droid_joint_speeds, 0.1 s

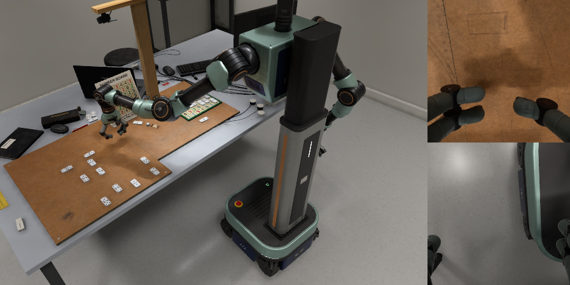R joints -46 10 78 14 -31 -89, 3 -310 447, 0 0 -100, 9 100 0, 126, tips 0 -75 146, 12 74 147, -12 74 147. L joints 33 42 54 35 -95 -114, 508 595 788, 0 0 -100, 1 100 0, 27, tips 0 23 130, 12 -21 130, -12 -22 131. Torso joints 656. Base. Camera -795 995 1793, 61 -46 -64, -62 -78 -3

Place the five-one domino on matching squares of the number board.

[-0.03, -0.03, 0.06, -0.10, -0.02, 0.07, 0.00, 0.000, 0.000, 0.000, 0.000, 0.000, 0.000, 0.000, 0.000, 0.000, 0.05, 0.00, -0.14, 0.00, 0.06, -0.08, 0.79, 0.000, 0.000, 0.000, 0.000, 0.000, 0.000, 0.000, 0.000, 0.000, 0.000, -0.009, 0.132, 0.09]
